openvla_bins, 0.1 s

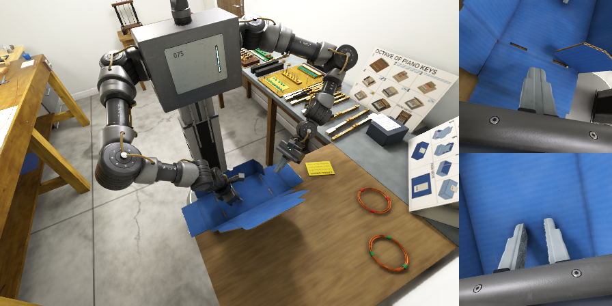R 35 189 911, 47 45 75, 43 63 -65, 24. L 210 75 937, -52 82 24, -59 -55 59, 0. Base. Camera 1632, -10 -68 -73

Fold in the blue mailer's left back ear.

128 128 128 128 128 128 56 143 137 121 128 128 128 0 128 128 128
